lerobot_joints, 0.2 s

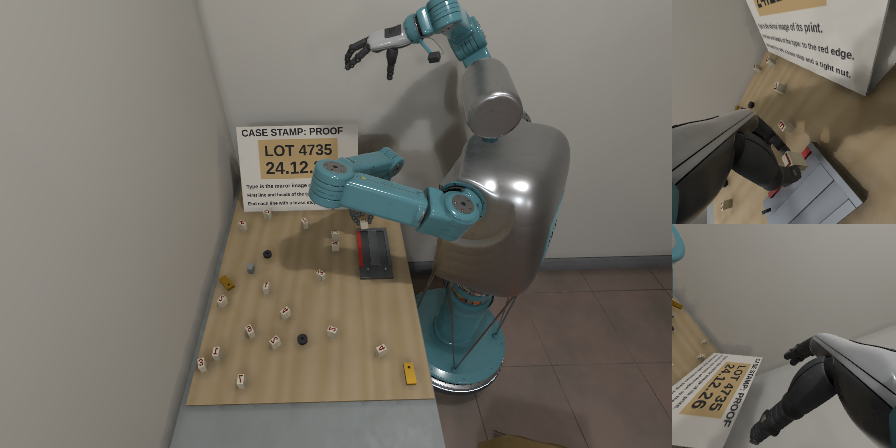R joints 149 3 -70 80 -99 93 -139, 444 66 523, 44 -12 -89, 76 58 30, 96, tips 15 -12 123, 21 106 124, 4 106 125. L joints 120 31 -112 135 82 -99 131, 374 179 87, -29 11 -95, -80 -58 18, 11, tips 15 -28 124, 16 -63 125, 7 -44 66. Torso joints 217. Base. Camera -32 900 925, 41 -57 -72, -82 -57 -1
{"right_j1.pos": 149.1, "right_j2.pos": 3.3, "right_j3.pos": -69.9, "right_j4.pos": 80.4, "right_j5.pos": -99.1, "right_j6.pos": 93.5, "right_j7.pos": -139.2, "right_grip.pos": 100, "right_thumb_x.pos": 15.0, "right_thumb_y.pos": -12.0, "right_thumb_z.pos": 123.1, "right_index_x.pos": 21.2, "right_index_y.pos": 105.7, "right_index_z.pos": 124.2, "right_middle_x.pos": 4.0, "right_middle_y.pos": 106.3, "right_middle_z.pos": 125.3, "left_j1.pos": 119.7, "left_j2.pos": 31.2, "left_j3.pos": -111.9, "left_j4.pos": 134.7, "left_j5.pos": 82.3, "left_j6.pos": -99.1, "left_j7.pos": 130.9, "left_grip.pos": 11, "left_thumb_x.pos": 15.0, "left_thumb_y.pos": -27.9, "left_thumb_z.pos": 124.4, "left_index_x.pos": 15.6, "left_index_y.pos": -62.7, "left_index_z.pos": 125.3, "left_middle_x.pos": 6.7, "left_middle_y.pos": -44.1, "left_middle_z.pos": 66.5, "t1.pos": 217.0, "forward.pos": 0.0, "left.pos": 0.0, "turn_left.pos": 0.0}

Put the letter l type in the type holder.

{"right_j1.pos": 149.1, "right_j2.pos": 3.3, "right_j3.pos": -69.9, "right_j4.pos": 80.4, "right_j5.pos": -99.1, "right_j6.pos": 93.4, "right_j7.pos": -139.2, "right_grip.pos": 100, "right_thumb_x.pos": 15.0, "right_thumb_y.pos": -12.0, "right_thumb_z.pos": 123.1, "right_index_x.pos": 21.2, "right_index_y.pos": 105.6, "right_index_z.pos": 124.3, "right_middle_x.pos": 4.0, "right_middle_y.pos": 106.3, "right_middle_z.pos": 125.3, "left_j1.pos": 117.9, "left_j2.pos": 29.8, "left_j3.pos": -113.3, "left_j4.pos": 133.9, "left_j5.pos": 80.9, "left_j6.pos": -99.2, "left_j7.pos": 132.3, "left_grip.pos": 0, "left_thumb_x.pos": 16.1, "left_thumb_y.pos": -34.1, "left_thumb_z.pos": 122.6, "left_index_x.pos": 16.4, "left_index_y.pos": -57.1, "left_index_z.pos": 123.8, "left_middle_x.pos": 6.6, "left_middle_y.pos": -44.0, "left_middle_z.pos": 66.3, "t1.pos": 217.0, "forward.pos": 0.0, "left.pos": -0.1, "turn_left.pos": 0.0}
